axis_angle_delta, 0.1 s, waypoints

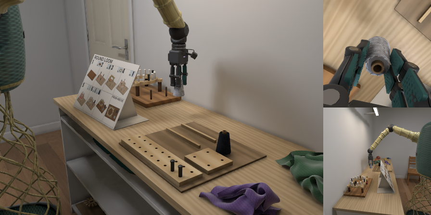R 827 -205 175, 0 0 -100, -85 -52 0, 37. Base. Camera 237 -1443 521, 36 88 -33, 92 -38 -1

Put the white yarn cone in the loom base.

position: -1.8 12.5 1.9; rotation: 0.41 0.63 0.66 0.6; gripper: 2.8
base: 0.0 0.0 0.0
